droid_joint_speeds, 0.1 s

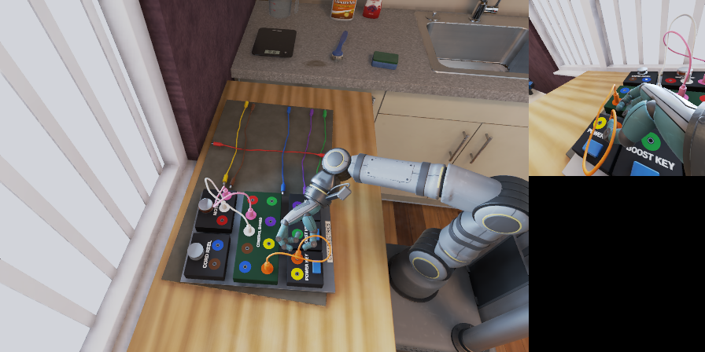R joints 37 -11 17 119 68 73 -32, 410 85 977, -16 81 -56, 98 17 -4, 11, tips 14 23 91, 14 57 92, 5 37 62. Torso joints 356. Base. Camera 440 381 1623, 9 -61 -79, -99 -14 -1

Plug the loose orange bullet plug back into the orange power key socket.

[0.03, 0.03, -0.05, -0.10, -0.05, 0.09, 0.04, 0.86, 0.000, 0.000, 0.000, 0.000, 0.000, 0.000, 0.000, 0.000, 0.000, 0.000, 0.000, 0.000, 0.00]
